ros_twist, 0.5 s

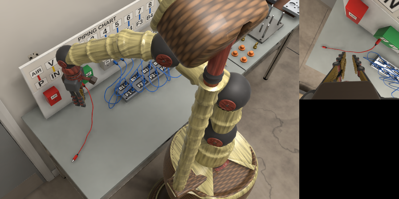R 488 370 218, 0 -1 -100, 76 -65 0, 22. Base. Camera -272 497 1287, 48 -30 -83, -50 -87 2

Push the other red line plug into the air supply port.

twist: {linear: {x: -0.152, y: 0.146, z: -0.025}, angular: {x: 0.01, y: -0.01, z: 1.36}}
gripper: {position: 0.023}
cmd_vel: {linear: {x: 0.000, y: 0.000}, angular: {z: 0.000}}
